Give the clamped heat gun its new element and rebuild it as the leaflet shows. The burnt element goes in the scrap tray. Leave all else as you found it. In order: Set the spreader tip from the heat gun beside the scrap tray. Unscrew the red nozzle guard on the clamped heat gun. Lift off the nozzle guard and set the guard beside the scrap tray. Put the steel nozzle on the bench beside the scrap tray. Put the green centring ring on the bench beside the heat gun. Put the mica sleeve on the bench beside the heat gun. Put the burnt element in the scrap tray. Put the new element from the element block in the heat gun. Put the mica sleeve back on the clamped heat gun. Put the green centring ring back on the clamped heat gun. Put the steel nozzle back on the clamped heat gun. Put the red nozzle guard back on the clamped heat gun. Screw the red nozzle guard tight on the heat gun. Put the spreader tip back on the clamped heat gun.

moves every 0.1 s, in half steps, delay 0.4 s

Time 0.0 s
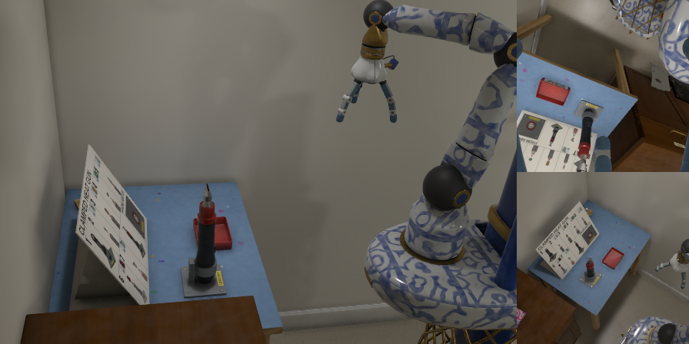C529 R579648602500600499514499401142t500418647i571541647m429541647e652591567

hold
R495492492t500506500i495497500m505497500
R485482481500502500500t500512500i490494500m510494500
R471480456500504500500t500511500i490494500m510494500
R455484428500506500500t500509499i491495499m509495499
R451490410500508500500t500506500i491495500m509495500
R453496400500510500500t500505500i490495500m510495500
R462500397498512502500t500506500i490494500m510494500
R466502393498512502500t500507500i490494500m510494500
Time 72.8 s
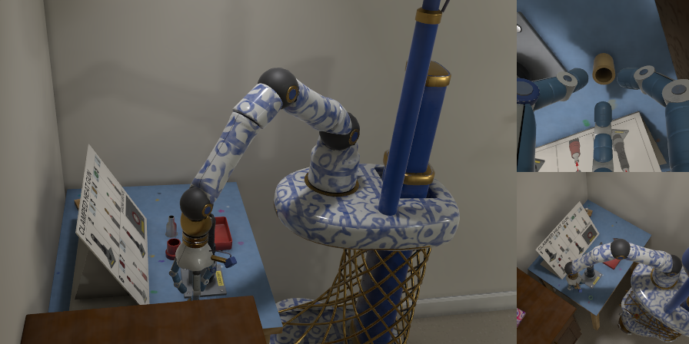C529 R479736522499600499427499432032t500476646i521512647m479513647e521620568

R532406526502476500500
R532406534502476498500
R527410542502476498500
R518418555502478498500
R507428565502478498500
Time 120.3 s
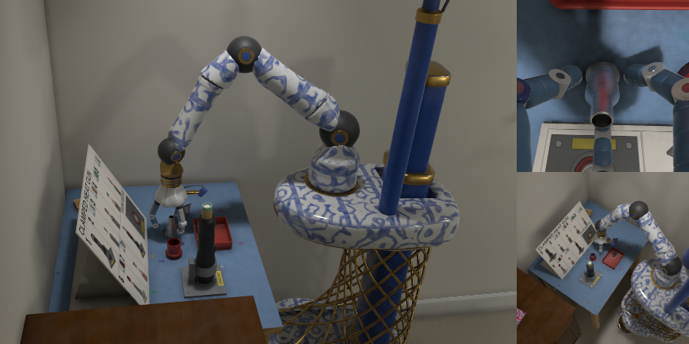C529 R454748601500600500469500405044t500470646i526515646m474515646e499621621

hold
Rt500504500i496498500m504498500
Rm504498500
Rt500504500i496498500
Rt500504500i496498500m504498500
Rm504498500
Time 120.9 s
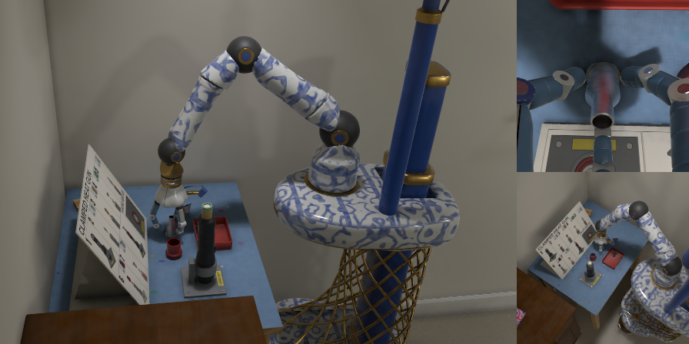C529 R454748601500600500468500405037t500474646i523513646m477513646e499621621

Rt500499500i501500500
Rt500502500i497498499m503498499
Rt500506497i491495496m507496496
Rt500508497i489494496m508495496
R500490500
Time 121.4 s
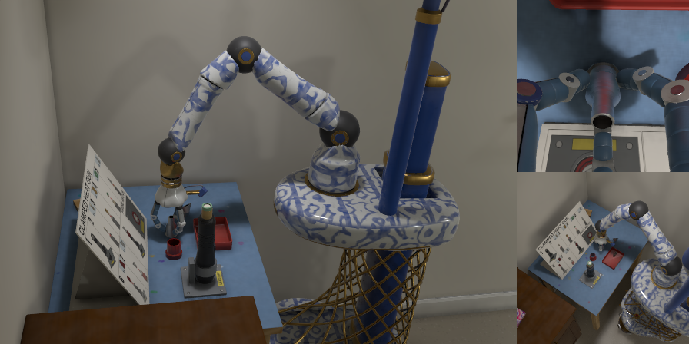C529 R454748601500600500468500405028t500478646i519511647m481511647e499621621

R500474500i491495496
R502450496m508496496
R507426490
R511412483t500507497i490494495m509495496
R516406473t500508496i489493494m510495495
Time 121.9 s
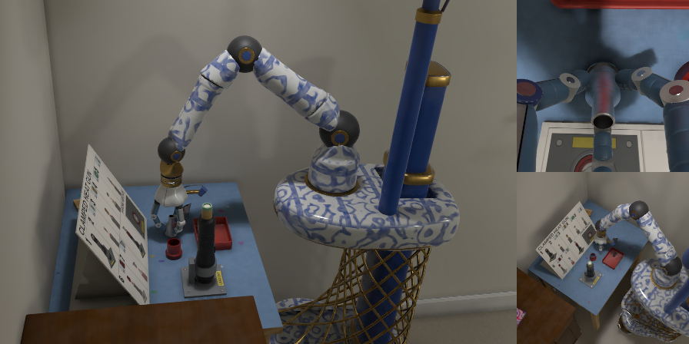C529 R454747601500600500468500405026t500479646i518511646m482510646e500620621

R521406463t500510496i488493494m512494494
R523408456500502498500
R528412452i488493494
R532414446
R534420442
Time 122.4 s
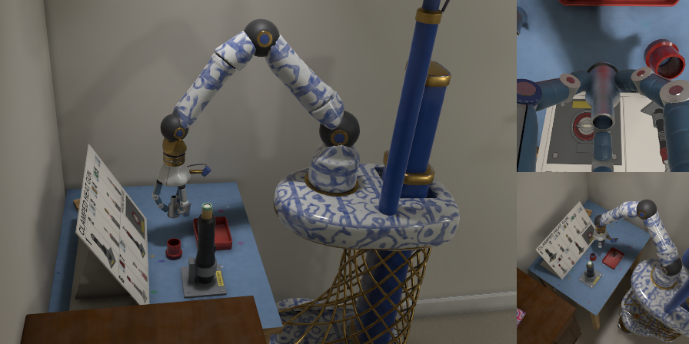C529 R457726596499600500468500405025t500479646i518510646m482510646e510609621

R535424438
R535428434
R539430431
R541436429
R544440425498500500500
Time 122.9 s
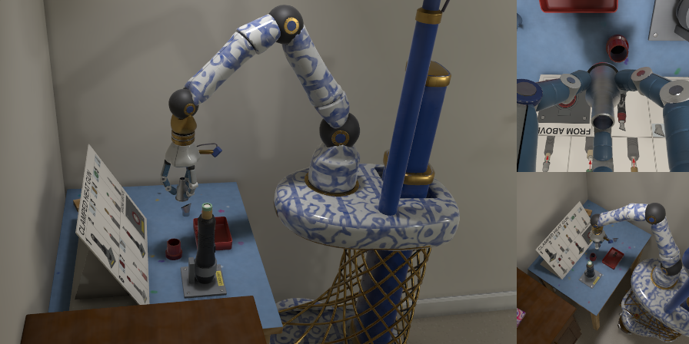C529 R465704583499600501468500405025t500480646i518510646m482510646e524598617

R544450425
R542458425
R537476435
R528496450
R521514465
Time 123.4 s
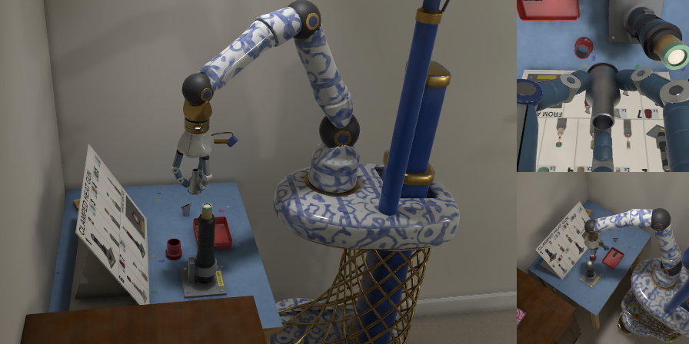C529 R475687564499600500468500405025t500480646i518510646m482510646e534593611

R509524481
R502522494
hold
hold
hold
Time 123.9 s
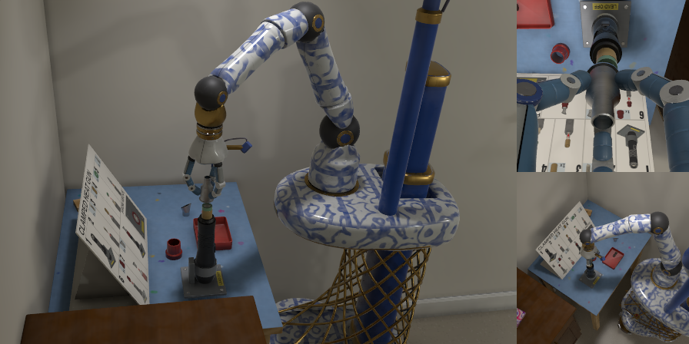C529 R483685550500600500468500405025t500480646i518510646m482510646e535592606

R502502500498502496500
R502504500498502494500
R500506502
R500508502
R502510500
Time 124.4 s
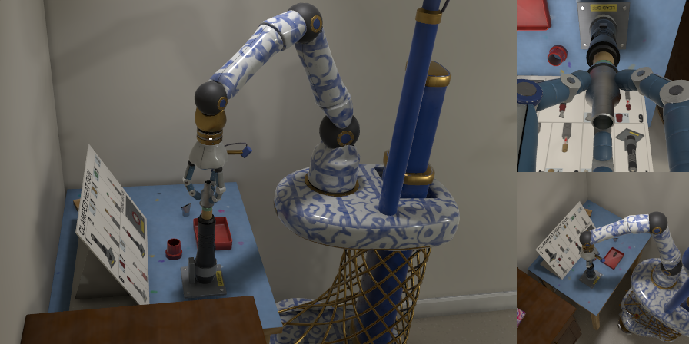C529 R483687550500600500468500405025t500480646i518510646m482510646e534593606

R500508500
R500504500
hold
hold
hold
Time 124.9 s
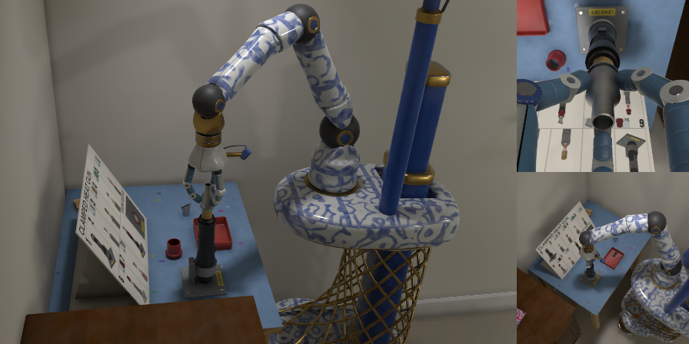C529 R484689550503600499467500406025t500480646i518510646m482510646e533594606

R500508500
R498516500
R498522500
R500524500
R502524502
R500520500
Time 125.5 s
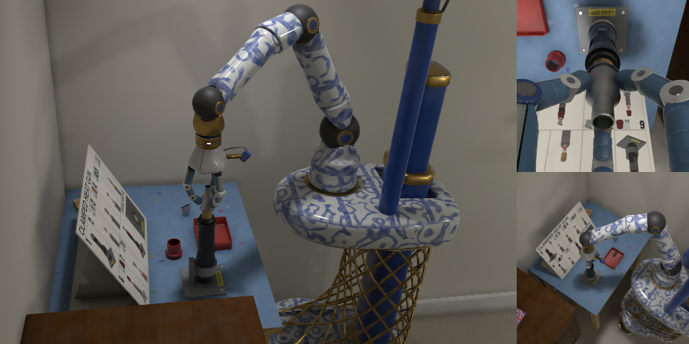C529 R484691550503600499467500406025t500480646i518510646m482510646e532594606

hold
hold
hold
Rt500507497i490494495m509496496
Rt500502499i497498499m503499499
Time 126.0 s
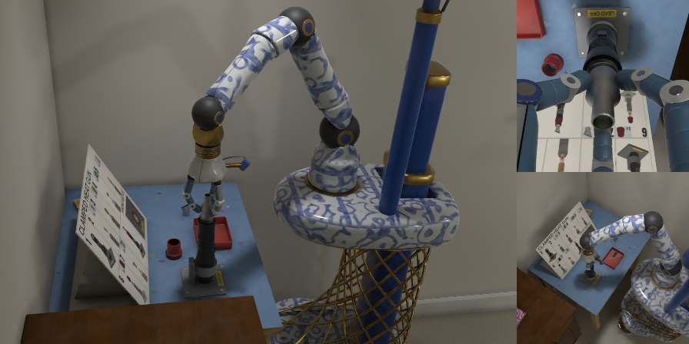C529 R483696550503600499467500406025t500480646i518510646m483510646e530595605

Rt500499500i501500500m499500500
Rt500499500i501501500m499501500
Rt500498500i501501500m499501500
Rt500498500i502501500m498501500
Rt500494500i505503500m495503500
Rt500490500i509505500m491505500
hold
Rm494504500
hold
Rt500499501m498501501
hold
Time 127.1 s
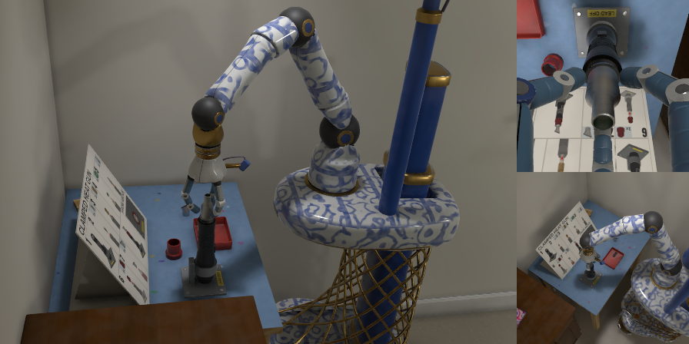C529 R483696550503600499467500406039t500472646i524514646m477513646e530595605

hold
R500496502
R500480502
R500464500
R500450500
R500446500
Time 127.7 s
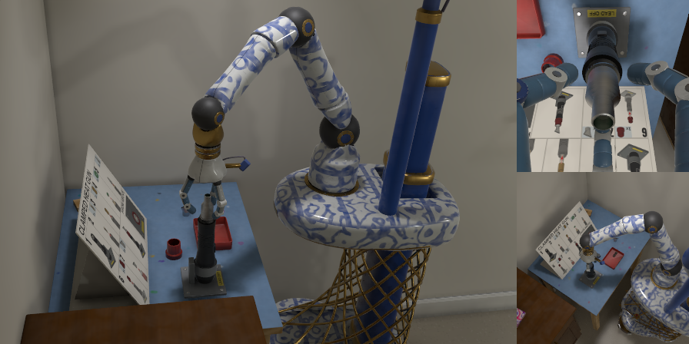C529 R483696550503600499467500406052t500466647i529517646m470517647e530595605

R496446500
R490454499500498498500
R464462501500496498500
R437470507502496500500e460518503
R422488520502494500500e451524506
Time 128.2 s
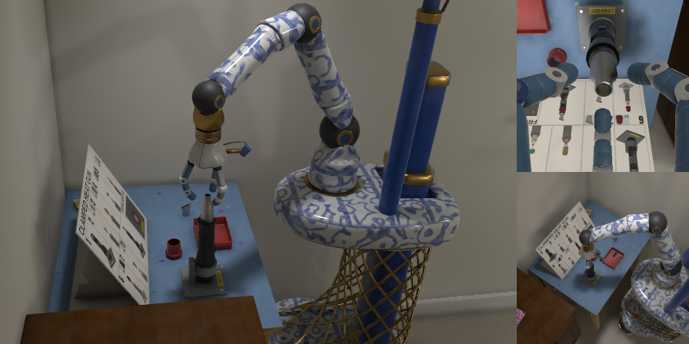C529 R483685550502600499467500406052t500466647i529517646m470517647e534593606

R421508536500492502500
R432534551500492502500
R448554558500490502500
R465570560500488502500
R480580557500488502500
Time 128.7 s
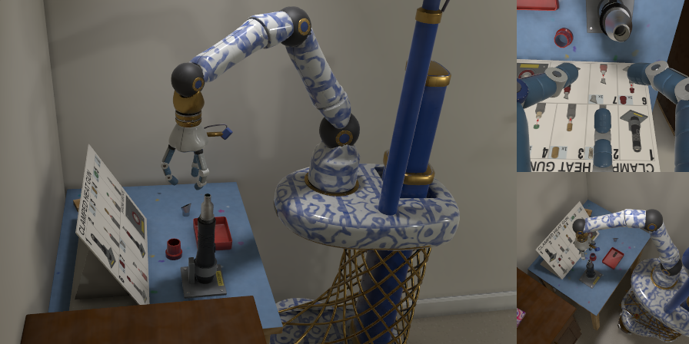C529 R470678553503600500471501404052t500466647i529517646m470517647e528596607

R490590549500490502500
R495594542500490502500
R499596534500488502500
R502598528502488502500
R502598522502490502500
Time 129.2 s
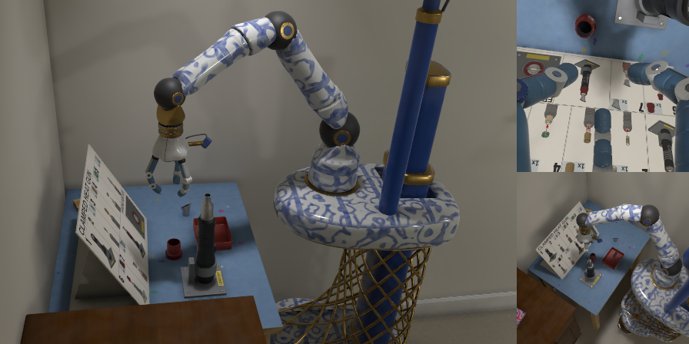C529 R459695568502600499481500402052t500466647i529517646m470517647e520601612

R503598516500492502500
R503586510500494502500
R502572504500494502500
R502554502
R502538500
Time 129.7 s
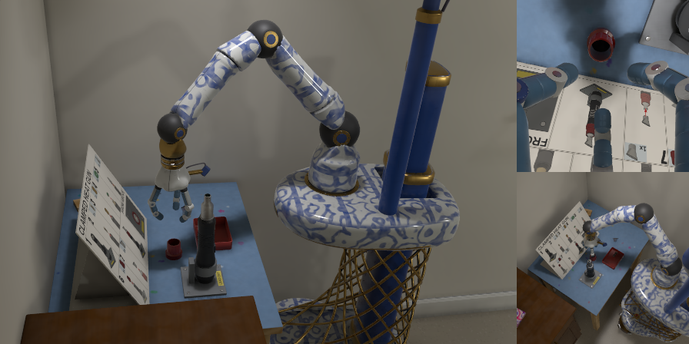C529 R459721576501600500490500400052t500466647i529517646m470517647e511607614

R500520500
R500506500
hold
hold
R500514500
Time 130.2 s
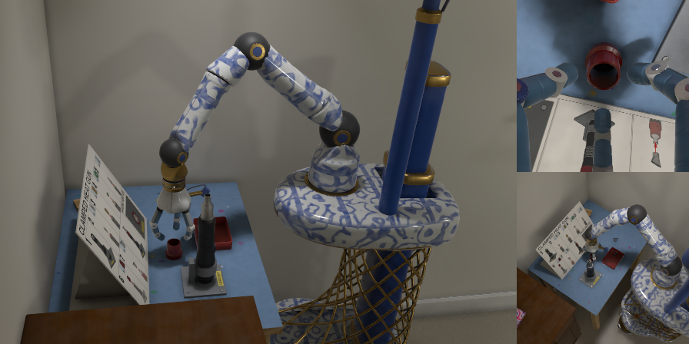C529 R460737577501600500494500400052t500466647i529517646m470517647e504615612

R500528498
R500536498500498500500
R500534500
R500522502
hold
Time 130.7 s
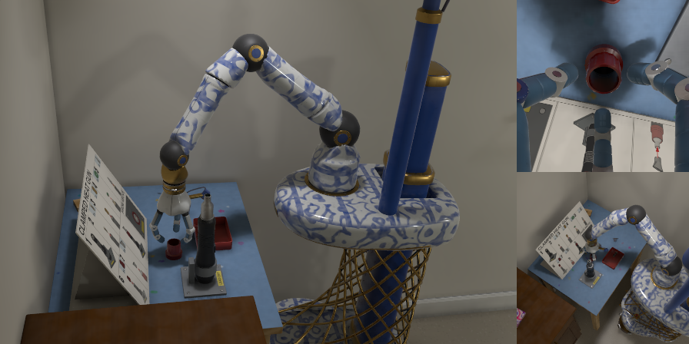C529 R460739577500600500493500400052t500466647i529517646m470517647e503616611

hold
hold
Rt500506500i496498500m505497500
hold
Rt500506500i496498500m505497500
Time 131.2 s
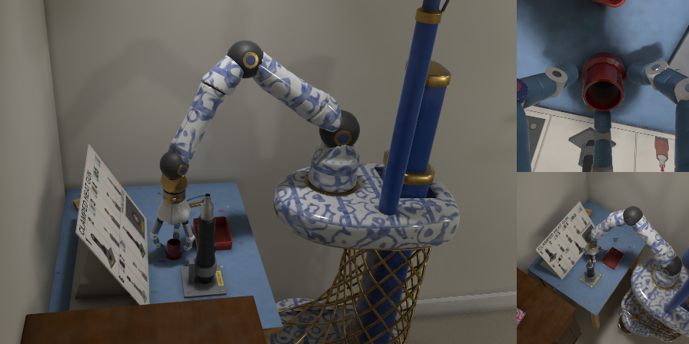C529 R460745577500600500494500400052t500466647i529517646m470517647e500620610

Rt500506500i496498500m505497500
Rt500506500i496498500m505497500
Rt500506500i496498500m505497500
Rt500501499i496498500m501500499
Rt500508496i491494496m511494495
Rt500516492i481489490m520488489
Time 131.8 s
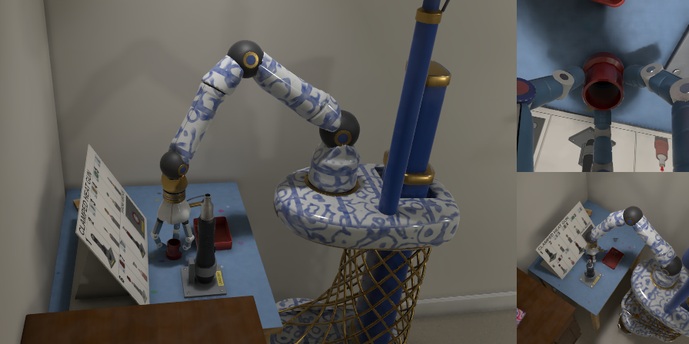C529 R460745577500600500494500400039t500473647i525514646m476514647e500620610

Rt500517492i480488489m521488489
R500490500500498500500t500516494i482489491
R500472500500494500500m519489491
R500448498500482500500t500515494
R500426498500466500500
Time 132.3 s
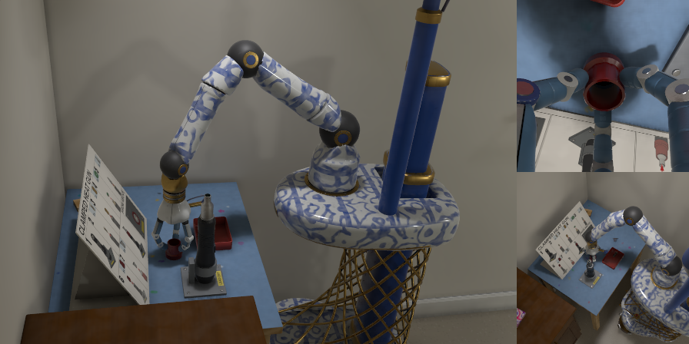C529 R460745577500600500494500400033t500477646i522513646m479512646e500620610

R498410494500450500500t500516492i481489490m521488489
R499400488500436500500t500518491i478487488m523487487
R497398482502424498500t500520490i476486486m526486485
R498398478502416498500t500521490i475485485m527485484
R498400472502412498500e516486525
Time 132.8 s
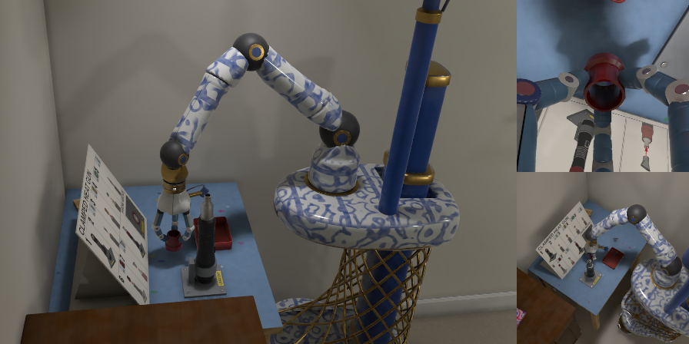C529 R460735576500600500508500400032t500477646i522513646m479512646e504615613

R501400466500408498500
R503404462500406498500
R507406456502404498500
R516410453502406498500
R526414448500408498500
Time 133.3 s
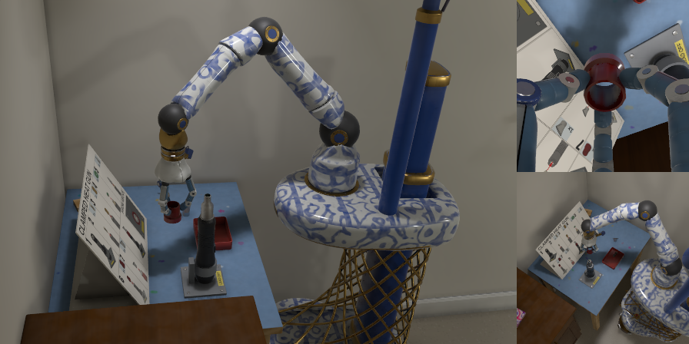C529 R459708571499600500570500429032t500478646i522513646m479512646e512607620

R540422447500412498500
R556434450500420500500
R569452461500430500500
R576474476500444498500
R567498487500460498500
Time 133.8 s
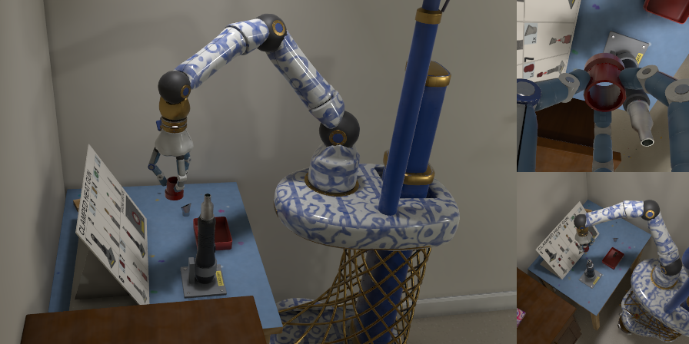C529 R462683559500600500600500507032t500478646i522513646m479512646e514605620

R546514495500474498500
R526526500500486498500t500518492i477486487m524486487
R510534501500494498500t500516493i480488489m521488489
R502536500t500514494i482489491m519489490
R500532500
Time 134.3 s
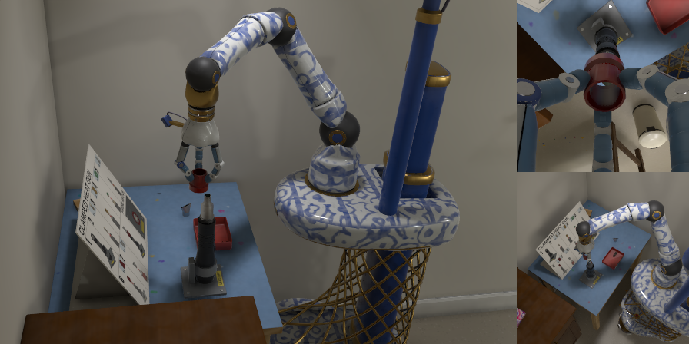C529 R479673551499600500579501561032t500478646i522513646m479512646e520600620

R500524500
hold
hold
hold
R502502498
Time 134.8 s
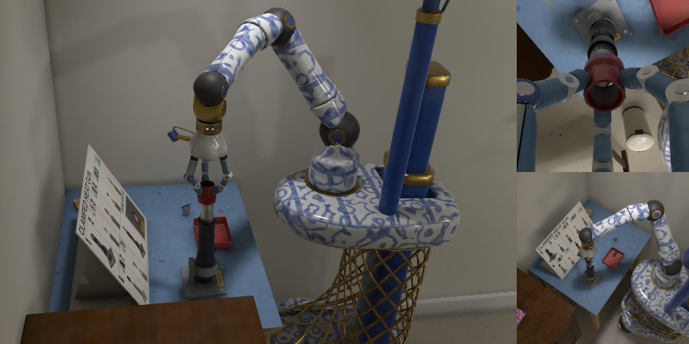C529 R483681551500600500575500566032t500478646i522513646m479512646e519601621

R504506494
R504512494
R502516498
R500522500
R500526500
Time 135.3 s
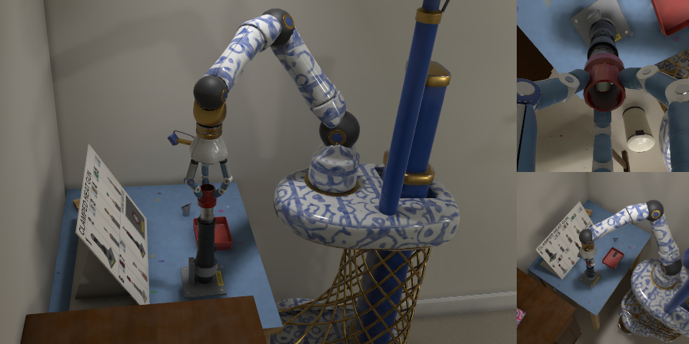C529 R483683550500600500575500566032t500478646i522513646m479512646e518601621

R500528500
R500528500
R500524500
R500520500
hold
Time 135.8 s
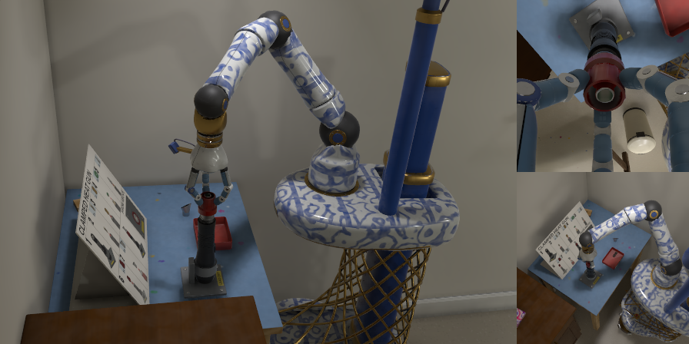C529 R484689550500600500575500566032t500478646i522513646m479512646e517603620

R502504500t500515493i480488489m520489490
Rt500517492i477487487m523488488
Rt500519491i475485485m525487486
R502504500500504500500t500521490i474485484m526486485
R502504498500524500500
R502504498500550500500
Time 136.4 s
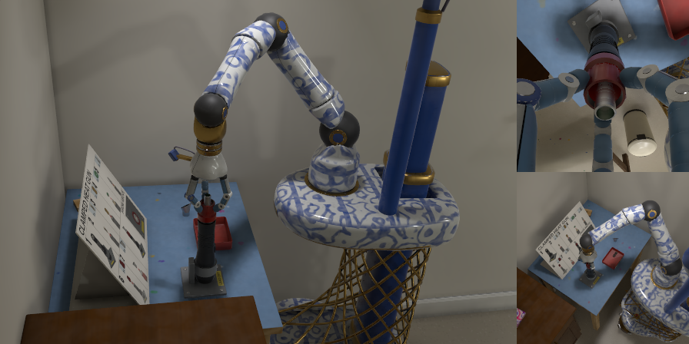C529 R483693550500600500575500566032t500478646i522513646m479512646e515604620

R502504500498578500500e517488487
R502502500498598500500
R500502500498608500500i473487485m523485486
R502502500500612500500
R502502498500612500500
R502502498498610500500
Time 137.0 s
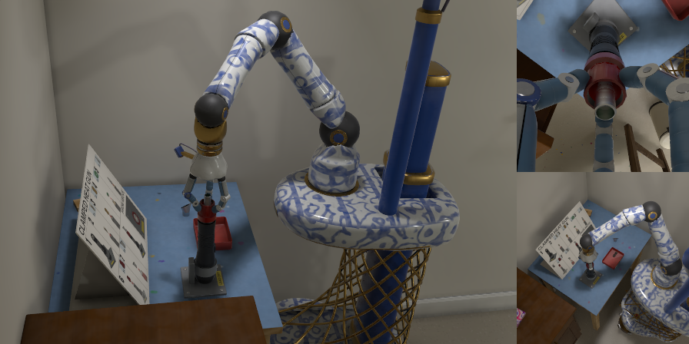C529 R483694550500600500593500537031t500478646i523512646m481513645e518602618

R502502498498612500500
R504502498498610500500
R504502496498610500500
R502502496498610500500
R502502496498612500500
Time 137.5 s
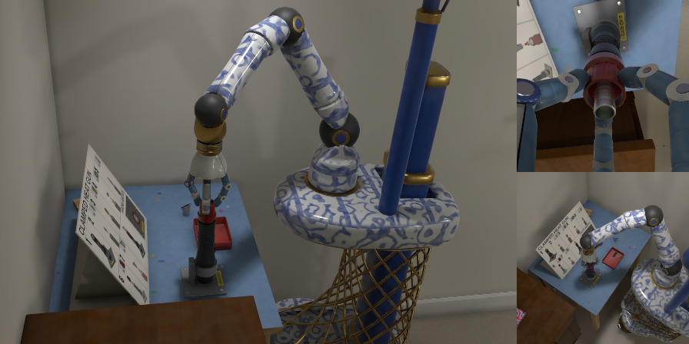C529 R483694550500600500582500443031t500477646i522512646m480512645e525597612

R502502496498612500500
R502502494498612500500
R502502494498612500500
R502502494498610500500
R500500494498610502500
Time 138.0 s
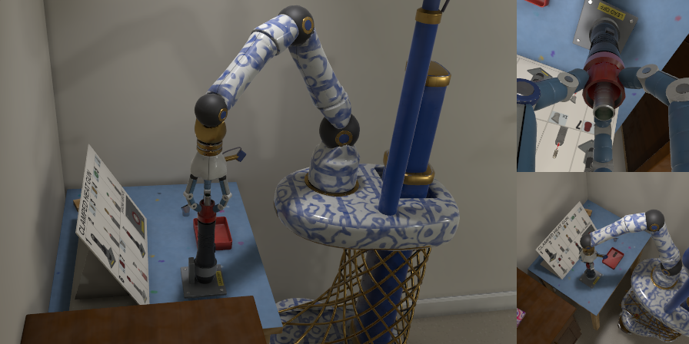C529 R483694551500600500496500400031t500477646i522512645m480512646e530595607

R500500496498610502500
R500502496498610502500
R498502496496610502500
R498500496498610502500
R498500496498612500500
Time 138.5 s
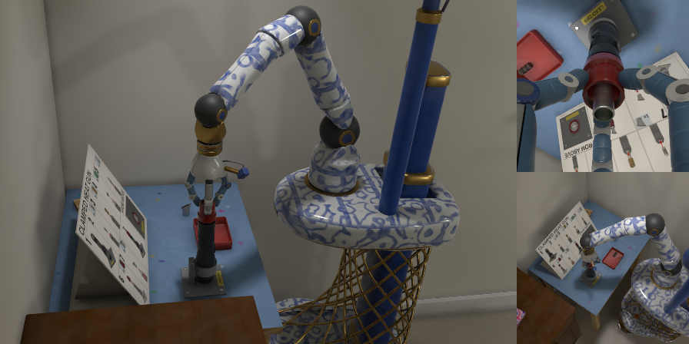C529 R484694550500600501413501450031t500477646i521513645m479511646e533594602

R498500496498612500500
R498500498498610502500
R500500498498610502500
R500500498498612502500
R500500498500610502500
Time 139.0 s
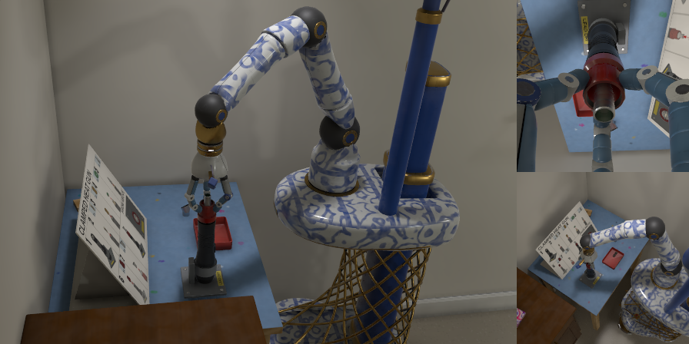C529 R484694550501600500411500546032t500478646i521513645m478511646e536594599

R500500500500610500500
R500500500498608500500i475484485m526485485e504500494
R500500500500610500500
R502502500500606500500e513500481
R502502500500584500500e533502456
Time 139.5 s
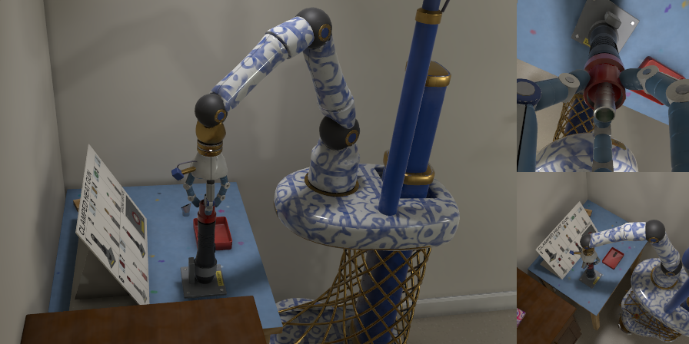C529 R484694550500600500492500600032t500478646i521513645m479512646e539593596

R504502500500558500500e549510433
R504500498500540500500i473486485m524485486e549514433
R502500498500520502500
hold
R502500500502500500500
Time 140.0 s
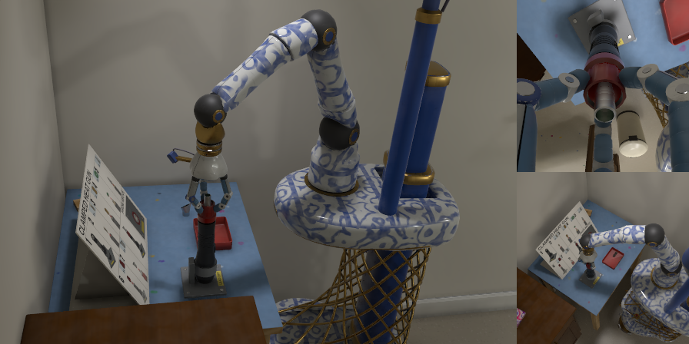C529 R483694550500600499574500567031t500478646i522512645m480512646e543593591

hold
hold
Rt500513494i483491492m514490493
Rt500502499i497498499m503498499e505502492
Rt500499500i501500500m499500500
